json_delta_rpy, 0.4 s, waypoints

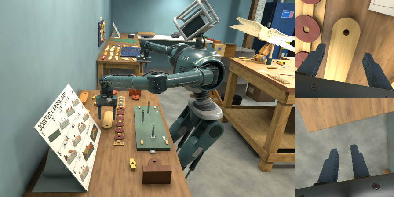R 273 -420 161, 2 0 -100, 99 -11 2, 22. L 564 128 52, 0 0 -100, 100 -10 0, 65. Base. Camera 583 1257 631, -20 -90 -38, -98 19 6

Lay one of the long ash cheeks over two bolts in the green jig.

{"right": {"position": {"x": 0.1, "y": 0.0, "z": -0.1}}, "left": {"position": {"x": -4.9, "y": -13.5, "z": -38.1}, "rotation": {"roll": 0.0, "pitch": -0.6, "yaw": 0.0}, "grip": 0.56}, "base": {"forward": 0.0, "left": 0.1, "turn_left": 0.0}}
